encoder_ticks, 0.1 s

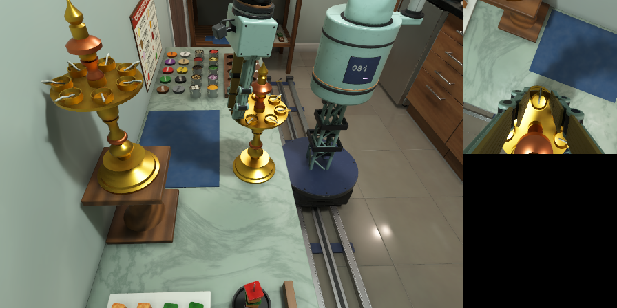R joints 44 37 113 -10 24 -139, 543 -530 271, 3 -13 -99, -97 -23 0, 43. Torso joints 274. Camera 1197 -564 726, -71 2 -70, 3 100 1
2550,2471,3335,1936,2318,472,43,274

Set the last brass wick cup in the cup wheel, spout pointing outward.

2551,2471,3335,1937,2318,470,45,274
